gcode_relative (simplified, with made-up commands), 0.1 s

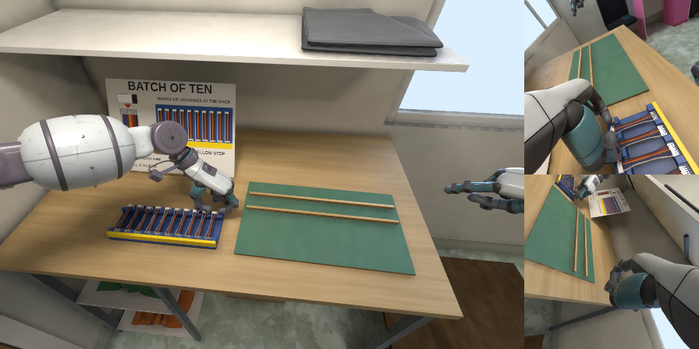R 577 -534 154, 41 -10 -91, 58 80 18, 0, tips 45 96 117, 41 136 150, 8 50 80. L 639 134 29, -14 8 -99, 0 100 8, 7, tips 24 -38 133, 26 -76 135, 9 -54 84. Base. Head 0 46. Camera 203 0 630, 70 0 -72, 0 -100 0

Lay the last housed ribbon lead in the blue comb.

T2 G91 G1 X0.0 Y0.0 Z0.0 A0.0 B0.0 C0.0 S6.5
T2 M100 (thumb) 0.1 -1.2 0.3
T2 M100 (middle) 0.0 0.7 2.0
